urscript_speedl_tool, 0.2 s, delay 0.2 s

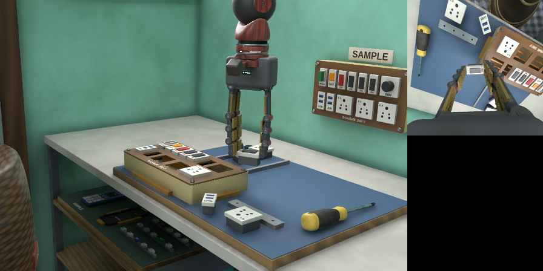R 97 254 915, 1 100 0, -90 1 43, 47. Camera 380, 1 25 97, 100 -2 0

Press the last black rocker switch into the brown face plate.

speedl(in_tool([-0.112, 0.128, -0.003, 0.01, 0.00, -1.68]), a=5)
rq_move(182)
